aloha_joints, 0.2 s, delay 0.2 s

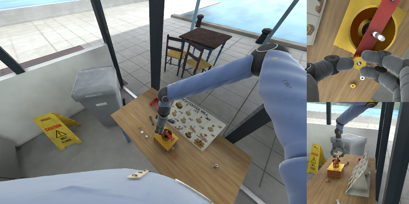R joints 90 8 -121 115 -61 -13 19, 522 74 166, 0 1 -100, -99 11 0, 10, tips 0 -18 158, 15 15 159, -15 14 160. Torso joints 908. Camera 131 19 959, 61 19 -77, 29 -96 0
[1.569, 0.146, -2.116, 2.004, -1.058, -0.225, 0.339, 0.07, 0.000, -0.018, 0.158, 0.015, 0.015, 0.159, -0.015, 0.014, 0.160, 0.908]

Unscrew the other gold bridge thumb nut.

[1.612, 0.117, -2.168, 2.006, -0.998, -0.197, -0.188, 0.00, 0.000, -0.010, 0.154, 0.015, 0.008, 0.156, -0.015, 0.007, 0.156, 0.907]
